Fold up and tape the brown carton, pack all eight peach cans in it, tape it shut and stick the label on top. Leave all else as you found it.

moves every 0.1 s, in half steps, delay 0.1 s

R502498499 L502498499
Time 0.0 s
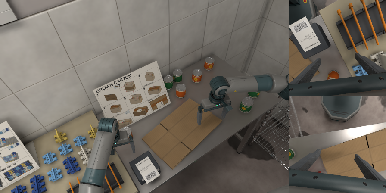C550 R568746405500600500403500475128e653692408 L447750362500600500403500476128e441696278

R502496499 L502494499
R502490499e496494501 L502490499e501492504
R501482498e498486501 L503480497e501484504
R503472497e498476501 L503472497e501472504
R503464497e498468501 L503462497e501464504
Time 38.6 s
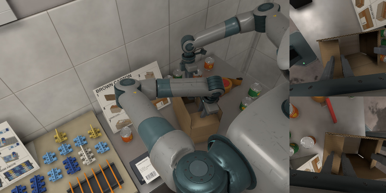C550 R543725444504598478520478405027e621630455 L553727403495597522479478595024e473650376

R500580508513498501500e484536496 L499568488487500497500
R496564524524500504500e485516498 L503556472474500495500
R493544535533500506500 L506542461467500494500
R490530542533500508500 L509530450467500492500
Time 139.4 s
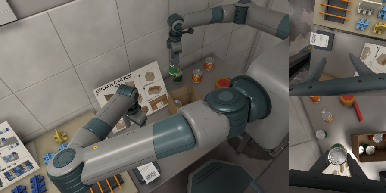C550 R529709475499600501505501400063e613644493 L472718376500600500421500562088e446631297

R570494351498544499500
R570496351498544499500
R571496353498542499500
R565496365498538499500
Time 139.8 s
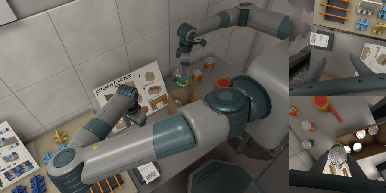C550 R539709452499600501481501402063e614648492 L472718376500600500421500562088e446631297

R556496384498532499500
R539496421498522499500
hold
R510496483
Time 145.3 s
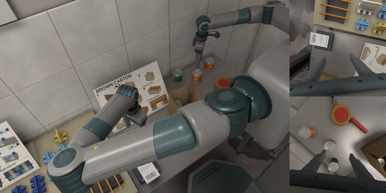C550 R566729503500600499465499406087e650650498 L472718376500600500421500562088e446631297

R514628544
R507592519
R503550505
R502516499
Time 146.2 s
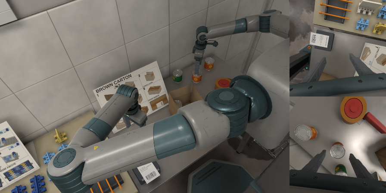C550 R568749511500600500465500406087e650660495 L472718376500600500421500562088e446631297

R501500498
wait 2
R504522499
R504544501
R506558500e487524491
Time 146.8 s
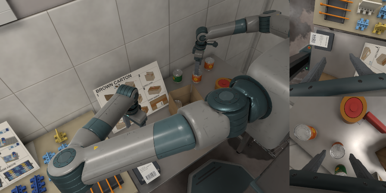C550 R568752511500600500465500406087e649662494 L472718376500600500421500562088e446631297

R504558501
R504550501
R504542499502500501460
R504526499502500501460
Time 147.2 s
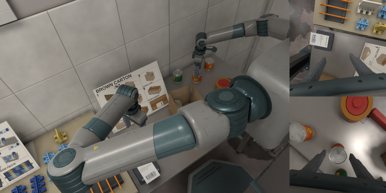C550 R569761511500600500465500406073e647666493 L472718376500600500421500562088e446631297

R504512499501500502460
R504508499500500500490
R504510499500500500490
R504508499500500500490
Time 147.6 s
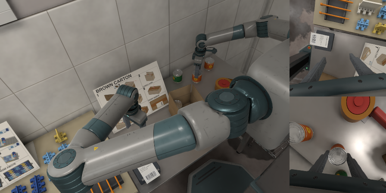C550 R569761511500600500465500406064e647666493 L472718376500600500421500562088e446631297

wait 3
R504502499
R504488499
R501440496
R500384494
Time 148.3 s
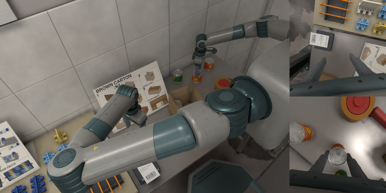C550 R569760511500600500465500406064e648665493 L472718376500600500421500562088e446631297

R497336490e520420528
R500320485e518412528
R499318482e511410526
R495322474e506416521
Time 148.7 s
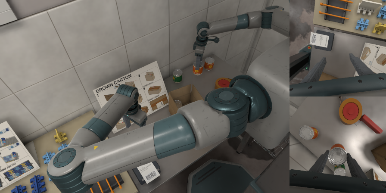C550 R568733510500600501465500406064e652652497 L472718376500600500421500562088e446631297

R488342445e494428516
R479368413e480444511
R470410373e462470506
R464448348e449494501
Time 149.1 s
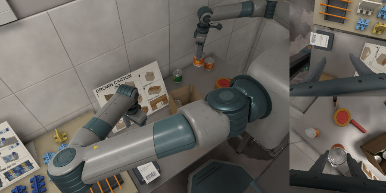C550 R565711498500600501465500406064e651642500 L472718376500600500421500562088e446631297

R462478332e429506496
R458490327
R458496327
R458496325
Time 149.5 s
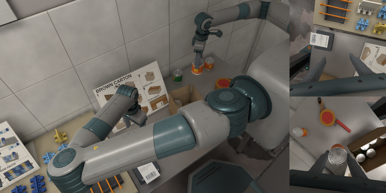C550 R558709471500600501465501406064e638644499 L472718376500600500421500562088e446631297

R460496326
R460496326
R460496326
R461496328
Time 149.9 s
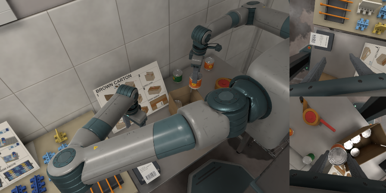C550 R551709444500600501465501406064e618648494 L472718376500600500421500562088e446631297

R461496328
R461498330
R464498342
R470496363
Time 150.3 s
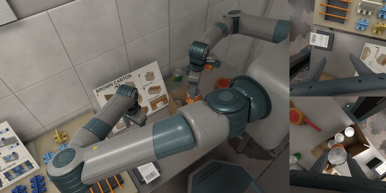C550 R544709416500600501465501406064e595652482 L472718376500600500421500562088e446631297

R480496408
hold
hold
hold
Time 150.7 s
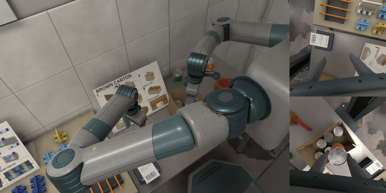C550 R541709405500600501465501406064e586653475 L472718376500600500421500562088e446631297

R504496499
hold
R506518498
R512556505500502500500
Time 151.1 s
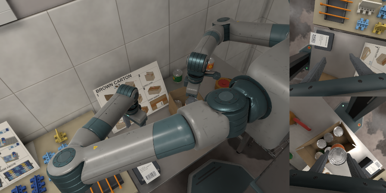C550 R541709405500600500465500406064e586654475 L472718376500600500421500562088e446631297

R515594509499502502500
R512610507e538562502
R509612504499500504500
R504608499499500504500
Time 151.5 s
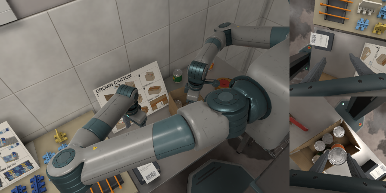C550 R542723406499600500465499407064e590661476 L472718376500600500421500562088e446631297

R504598499499500504500
R503584497
R502568499
R501556504
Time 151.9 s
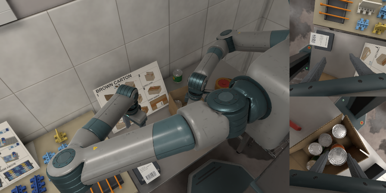C550 R542740406497600499465498407064e595670474 L472718376500600500421500562088e446631297

R498548509500500500500
R496540516501500498500
R494534516
R493530519501500498500
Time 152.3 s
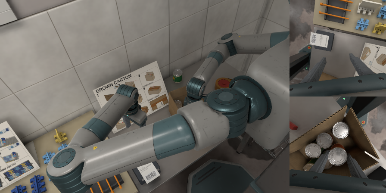C550 R541749408498600499465499406064e597675472 L472718376500600500421500562088e446631297

R494534516501500498500
R497542511
R499546504
R502546499e501518487
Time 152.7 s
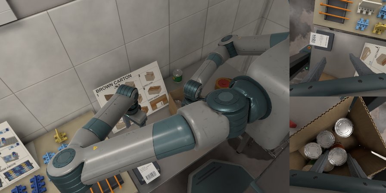C550 R540756410500600500465500406064e598678471 L472718376500600500421500562088e446631297

R502538499500500500510
R502522499500500500505
hold
hold
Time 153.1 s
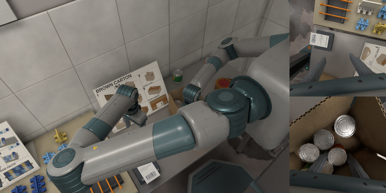C550 R540760410500600500465500406069e598680470 L472718376500600500421500562088e446631297

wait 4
R502486499
R502462499
R502440499
R502426499
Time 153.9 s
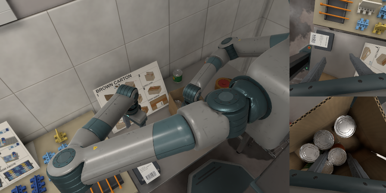C550 R540758410500600500465500406069e598678471 L472718376500600500421500562088e446631297

R504410499
R504388499e477440523
R502370501
R502360501
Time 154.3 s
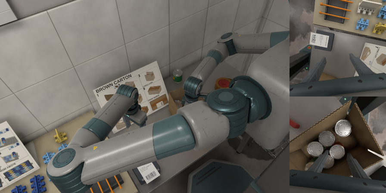C550 R540745410500600500465500407069e596673473 L472718376500600500421500562088e446631297

R501378529500502500519
R500414577500508500500
R497454627500512500500
R495482659499516498500
